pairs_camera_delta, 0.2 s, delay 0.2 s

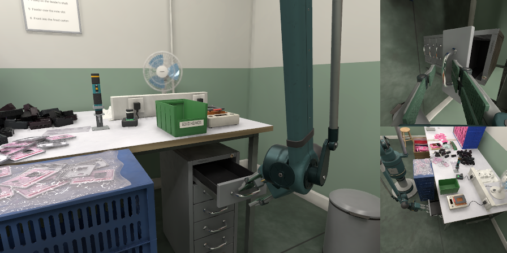R 226 251 840, -30 55 78, -32 -83 46, 50. Camera 467, -2 -98 -22

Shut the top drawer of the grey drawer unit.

position x=-36 y=-15 z=+74 rotation rx=+2.5 ry=-0.4 rz=+1.1 grip=+1
